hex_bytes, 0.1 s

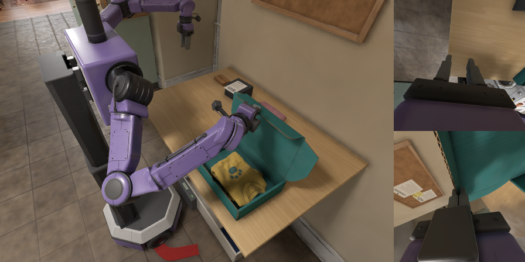R 194 482 581, 55 27 79, -25 96 -15, 6. L -66 546 1219, -5 99 -11, 52 -7 -85, 37. Base. Camera 795, 0 71 71, 100 0 0

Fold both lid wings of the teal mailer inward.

7F38097F47DF7F480DEA78008008008008008009A9800800800
